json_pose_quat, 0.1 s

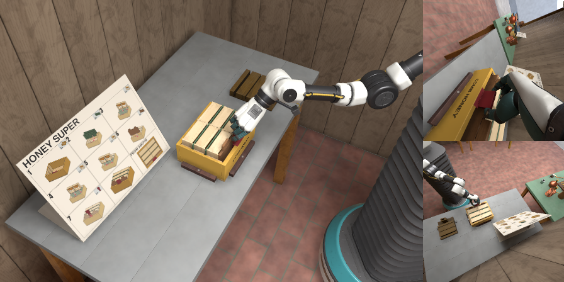R 695 -181 129, 40 -28 -87, 58 81 1, 26, tips 15 18 124, 16 73 125, 7 43 67, -10 40 60, -21 40 54. Base. Camera 898 726 1163, -8 -65 -76, -99 12 0
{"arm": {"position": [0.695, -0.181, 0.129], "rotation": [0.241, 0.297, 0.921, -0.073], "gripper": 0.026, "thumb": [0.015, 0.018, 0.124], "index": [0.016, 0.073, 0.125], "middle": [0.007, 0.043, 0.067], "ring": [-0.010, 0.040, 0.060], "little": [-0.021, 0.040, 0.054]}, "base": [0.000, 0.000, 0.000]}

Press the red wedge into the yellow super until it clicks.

{"arm": {"position": [0.695, -0.181, 0.131], "gripper": 0.011, "thumb": [0.017, 0.041, 0.119], "index": [0.018, 0.051, 0.119], "middle": [0.007, 0.043, 0.065], "ring": [-0.010, 0.041, 0.057], "little": [-0.021, 0.040, 0.052]}}
